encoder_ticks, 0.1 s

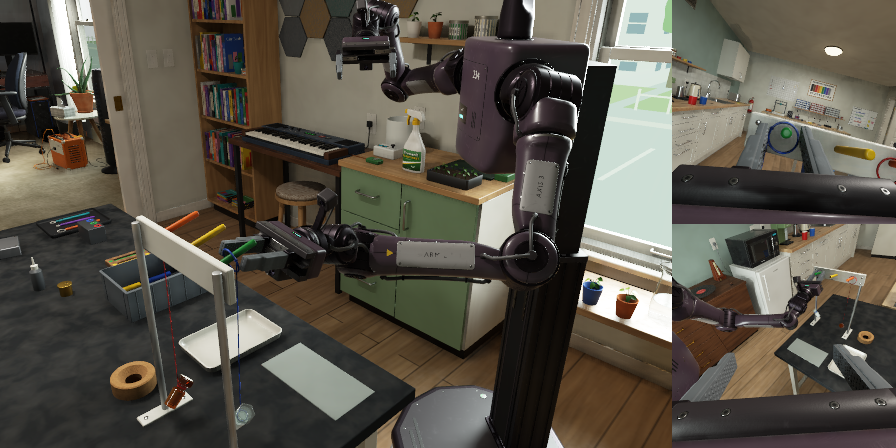R joints 56 62 -14 133 -66 34 -86, 365 -66 1333, 9 89 -44, 99 -12 -4, 110. L joints 12 35 -20 91 63 -17 -155, 606 504 1157, 66 70 27, 68 -71 17, 35. Torso joints 817. Camera 518 1134 1467, -7 -92 -39, -100 7 0
2682,2752,1890,3557,1296,2432,1074,110,2181,2441,1820,3083,2763,1852,290,35,817

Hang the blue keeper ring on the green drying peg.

2682,2752,1890,3557,1296,2432,1074,110,2186,2438,1820,3067,2757,1857,301,1,817
